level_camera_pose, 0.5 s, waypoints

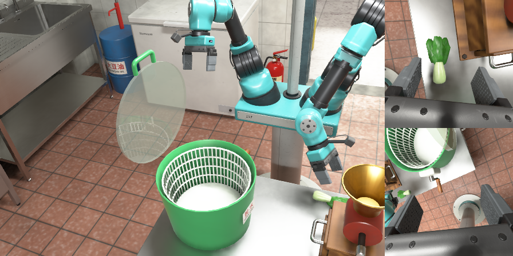R -44 626 1137, -12 88 -45, -78 20 60, 94. L 364 925 872, 35 82 -45, -64 -15 -75, 81. Camera 1060, -7 62 79, 99 11 0
R489656534488588455422520560094 L591731468535582455436485425081

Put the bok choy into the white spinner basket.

L591739468534582455435486425069
